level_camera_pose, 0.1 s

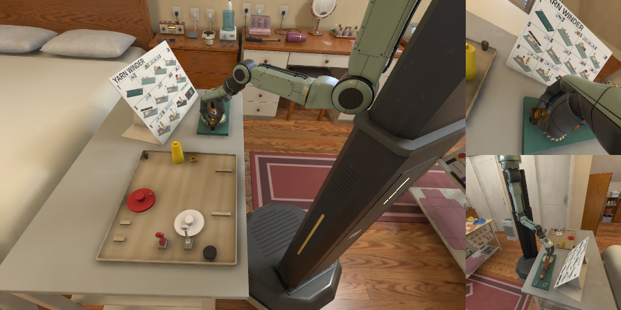R -56 555 773, 0 100 -1, -87 1 50, 17, tips 13 38 147, 31 74 148, 8 75 148, -14 51 67. Base. Camera 630, 4 70 71, 100 -5 0
R486639443500600499413501550017t500500500i500500500m500500500r500500500 B500500500

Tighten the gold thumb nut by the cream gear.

R485638443500600500418500558002t519529489i497491497m500489496
